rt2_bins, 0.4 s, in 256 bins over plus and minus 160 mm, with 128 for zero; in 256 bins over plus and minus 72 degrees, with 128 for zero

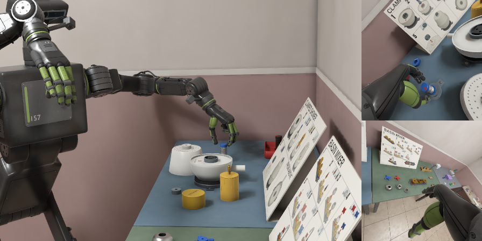R 519 -158 375, 0 0 -100, 100 0 0, 96, tips 15 -12 123, 21 106 124, 4 106 125, -13 107 122, -28 104 102. L 302 576 82, 0 0 -100, -90 -43 0, 37, tips 16 -20 124, 24 -73 125, 7 -73 125, -10 -40 66, -22 -39 60. Base. Camera 1690 -722 586, -76 61 -22, 63 78 -4

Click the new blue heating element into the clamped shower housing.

0 128 128 128 128 128 128 0 128 128 128 128 128 128 128 128 128 128 128 128 128 128 128 128 128 121 128 128 128 155 128 128 128 128 128 128 128 128 128 128 128 128 128 128 128 128 128 128
